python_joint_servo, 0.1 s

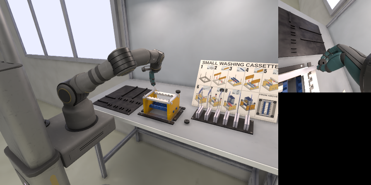R joints 76 62 79 93 -38 48 -41, 528 -114 151, 1 0 -100, 76 65 0, 19, tips 12 21 106, 18 53 104, 4 54 103. Torso joints 569. Base. Camera -281 -596 502, 74 54 -40, 56 -82 -8
arm.servo_j([1.335, 1.079, 1.378, 1.616, -0.672, 0.839, -0.712])
arm.gripper.move(0.019)
arm.move_thumb(0.012, 0.021, 0.106)
arm.move_index(0.018, 0.053, 0.104)
arm.move_middle(0.004, 0.054, 0.103)
torso.move(0.569)
base.move(0.000, 0.000, 0.000)

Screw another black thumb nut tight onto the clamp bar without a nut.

arm.servo_j([1.429, 1.198, 1.491, 1.626, -0.642, 1.114, -1.070])
arm.gripper.move(0.004)
arm.move_thumb(0.013, 0.037, 0.102)
arm.move_index(0.017, 0.046, 0.102)
arm.move_middle(0.004, 0.047, 0.100)
